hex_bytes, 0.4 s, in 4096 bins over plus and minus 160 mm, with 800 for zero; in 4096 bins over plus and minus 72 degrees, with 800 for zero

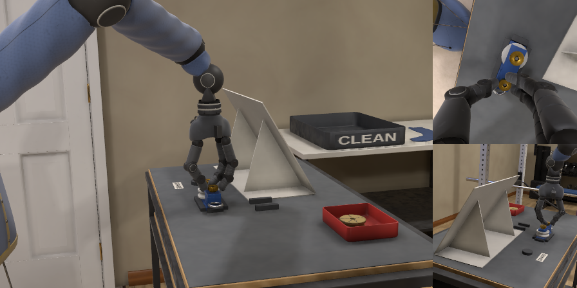R -24 377 1394, 0 100 -1, 87 1 49, 17, tips 0 -24 176, 15 10 176, -15 22 179. Camera 464, -1 20 98, 100 3 0

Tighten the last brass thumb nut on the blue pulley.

7FA7AD6A57DE8048038728006A78108009DC8138009347FD
